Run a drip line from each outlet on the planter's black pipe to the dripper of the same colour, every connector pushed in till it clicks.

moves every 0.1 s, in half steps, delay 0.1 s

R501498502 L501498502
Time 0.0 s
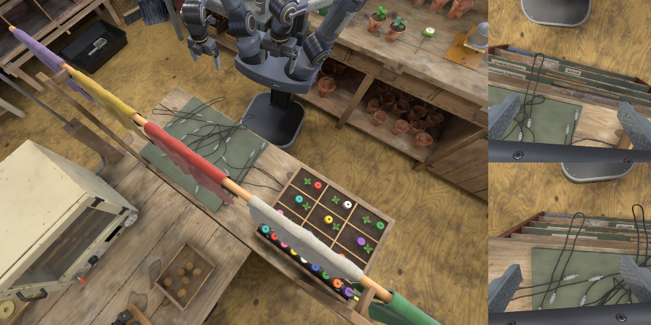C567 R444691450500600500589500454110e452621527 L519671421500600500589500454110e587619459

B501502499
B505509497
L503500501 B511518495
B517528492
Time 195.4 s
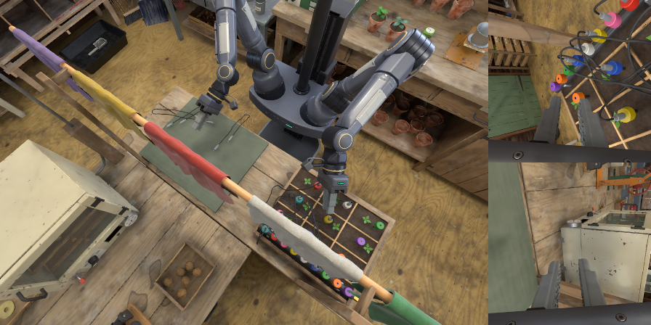C567 R438685362442547434477412458020e472623472 L552683284495562422491578562020e606622385

R413504543552480562500 L416470604488540477500
R418504539559476564500 L412478610484544467500
R420502539561476563500 L412486612482548462500
R421502541564478562500 L410494612480550456500
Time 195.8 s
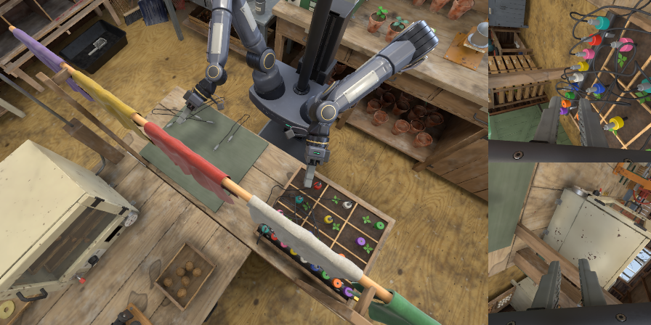C567 R418686372430542442523437426020e472623473 L533676308480556419525582551020e611622391

R418504544566482560500 L409502615477552453500
R416504545558488550500 L409510615476552449500
R415504543548494540500 L411518614473554448500
R439502532530500524500 L412526612472554451500
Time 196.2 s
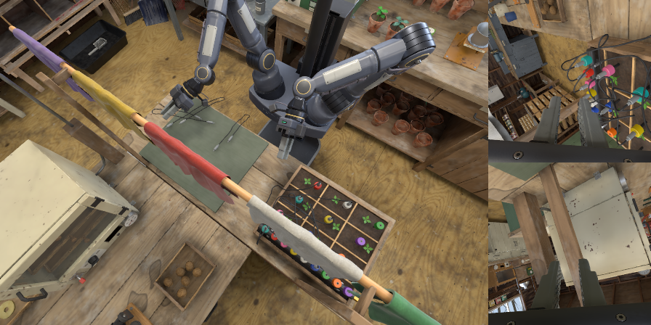C567 R400687381421536451548488413020e469624472 L514677332469551420567572520020e605621386

R465500521512502511500 L412534612473554452500
R487498511 L412542612475552454500
L415550608480550456500
L420562603486548460500
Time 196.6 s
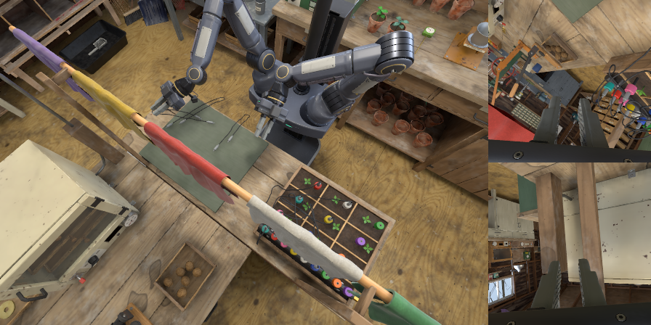C567 R393688385418535455548500412020e469625471 L496685355456549425587544477020e586621379

L423572599491544463500
L428584591496538465500
L434596585501532466500
L444612575507524466500
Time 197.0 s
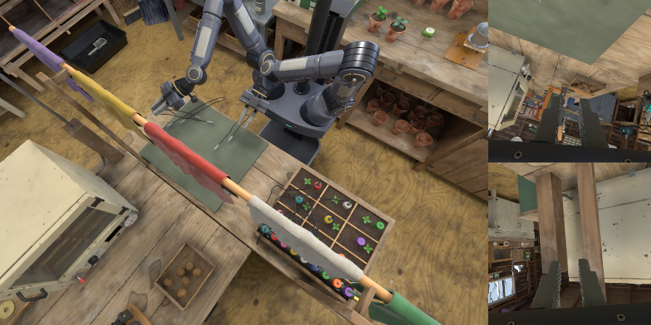C567 R393688385418535455548500412020e469625471 L480702375449558436584518449020e561626377

L454620563512516468500
L469612543513506472500
L480602528513500476500
L492570513509498484500e446542491
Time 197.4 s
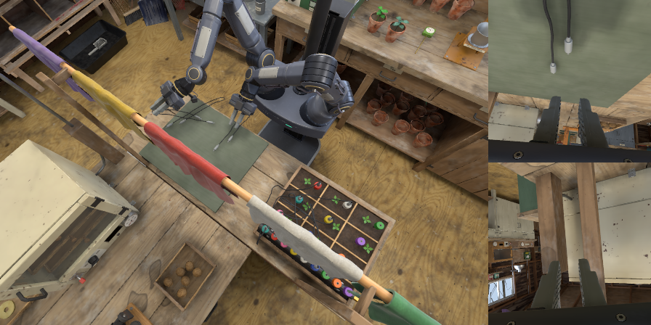C567 R393688385418535455548500412020e469625471 L470726387459573445582503442020e539637377

L498538505
L501516502501500497500
hold
hold
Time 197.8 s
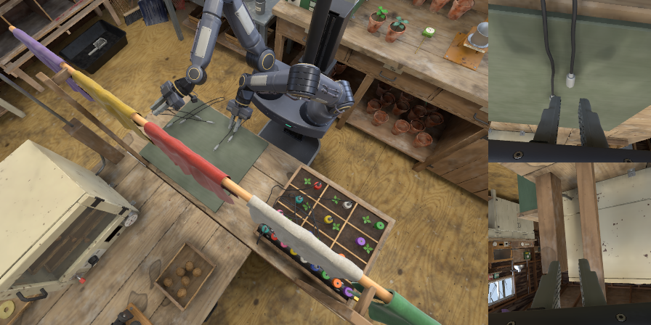C567 R393688385418535455548500412020e469625471 L469734388463576447582500443020e535640377

hold
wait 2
R504498499 L506498498
R506498498
L506498498
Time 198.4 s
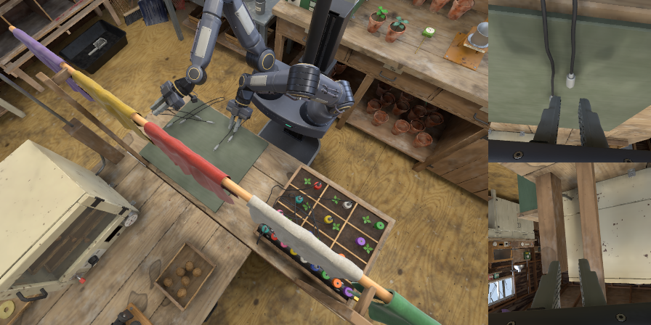C567 R393688385418535455548500412020e468625471 L470734388463576447582500443020e535640376

hold
hold
L492518490502498499500
L484538480
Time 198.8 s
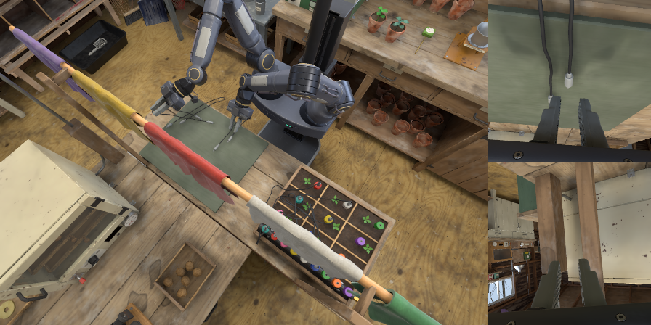C567 R393688385418535455548500412020e468625471 L470734388463576447582500443020e536640376

L483548476500498500500
L486542479
L492532488
L498524494
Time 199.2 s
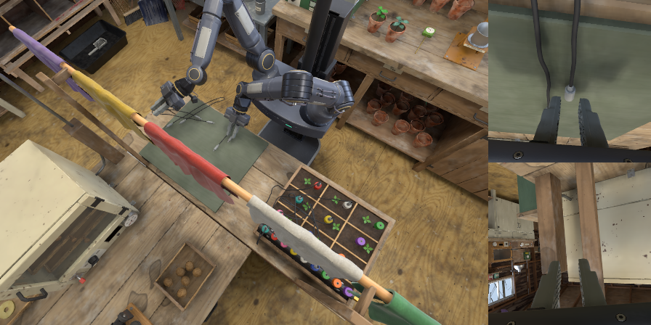C567 R393688385418535455548500412020e468625471 L466742384464577447583500444020e530646375

L501512497
hold
hold
L503498501500500500480
